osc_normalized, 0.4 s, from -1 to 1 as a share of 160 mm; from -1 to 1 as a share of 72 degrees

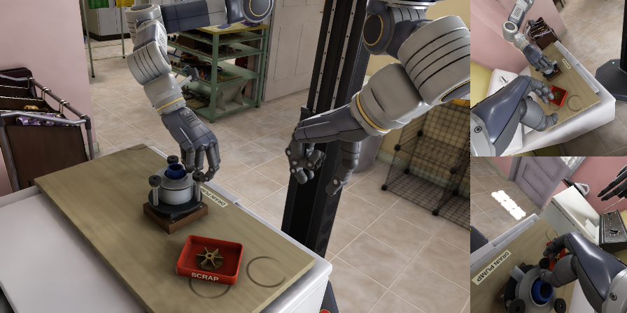R 478 44 148, 0 0 -100, -20 98 0, 28, tips 15 26 124, 24 68 125, 6 68 125, -10 40 65, -22 40 58. L 483 324 273, 1 0 -100, 0 100 0, 29, tips 15 -24 124, 24 -69 125, 6 -69 125, -10 -40 66, -21 -40 59. Base. Camera 913 550 567, -64 -59 -49, -71 70 7

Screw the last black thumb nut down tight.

[0.003, 0.003, -0.019, -0.001, 0.002, 0.650, 0.43, 0.000, 0.000, 0.000, 0.000, 0.000, 0.000, 0.000, 0.000, 0.000, 0.000, 0.000, 0.006, 0.002, 0.000, 0.006, 0.001, 0.003, -0.001, 0.000, 0.000, 0.000, 0.39, 0.000, 0.000, 0.000, 0.000, 0.000, 0.000, 0.000, 0.000, 0.000, 0.000, 0.000, 0.000, 0.000, 0.000, 0.000, 0.000, 0.000, 0.000]
